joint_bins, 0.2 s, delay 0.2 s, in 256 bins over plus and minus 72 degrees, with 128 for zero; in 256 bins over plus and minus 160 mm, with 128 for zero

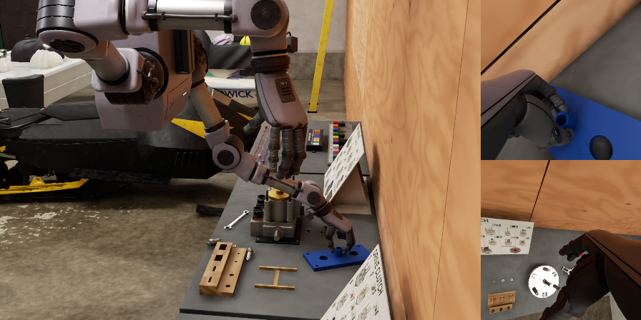R joints 1 118 97 -71 82 -137, 376 -456 1452, -40 23 -89, 71 -54 -46, 96, tips 15 -12 123, 26 105 124, 5 106 125, -16 106 122, -40 102 103. L joints 15 7 51 20 -30 -20, 519 321 838, 0 0 -100, -99 11 0, 22, tips 14 -27 125, 22 -64 126, 5 -64 126, -11 -40 66, -27 -37 60. Torso joints 698. Base. Camera 482 -1359 1753, -16 93 -33, 99 16 -2

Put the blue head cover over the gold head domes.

128 128 128 128 128 128 255 128 128 128 128 128 128 128 128 128 128 128 128 128 128 128 128 128 128 128 128 128 7 131 104 116 128 140 123 128 139 123 128 128 126 128 128 126 128 128 128 128
